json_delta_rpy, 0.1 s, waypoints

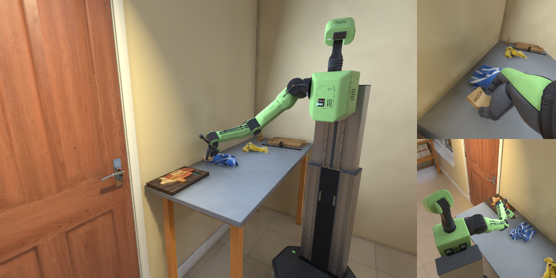R 338 -634 965, 11 -43 -89, -96 -29 2, 18, tips 15 25 124, 15 70 125, 6 45 63, -10 43 56. Base. Camera 1256 423 1420, -64 -74 -23, -75 66 -2

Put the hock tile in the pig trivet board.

{"arm": {"position": {"x": 11.6, "y": 1.3, "z": -3.6}, "rotation": {"roll": 0.0, "pitch": 1.1, "yaw": -0.1}, "grip": 0.03, "thumb": {"thumb_x": 1.4, "thumb_y": 18.1, "thumb_z": -4.7}, "index": {"index_x": 2.4, "index_y": -17.8, "index_z": -4.6}, "middle": {"middle_x": 0.0, "middle_y": 0.1, "middle_z": 0.0}, "ring": {"ring_x": 0.0, "ring_y": -0.8, "ring_z": 0.8}}, "base": {"forward": 69.6, "left": 4.6, "turn_left": 7.8}}
